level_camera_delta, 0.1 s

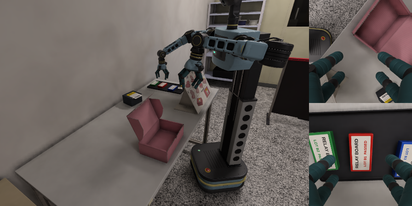R 46 582 1585, 0 100 0, 85 0 -53, 76, tips 18 -46 131, 19 46 131, -19 46 131, -19 -46 131. L 161 356 841, -21 98 -2, -96 -21 -19, 52, tips 19 34 131, 19 -34 131, -19 -34 131, -19 34 131. Base. Camera 1501, -2 48 88, 100 5 0

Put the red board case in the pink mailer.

R501553500500500500499t500501500i500500500m500500500r500500500 L500500500500500500501t500500500i500500500m500500500r500501500
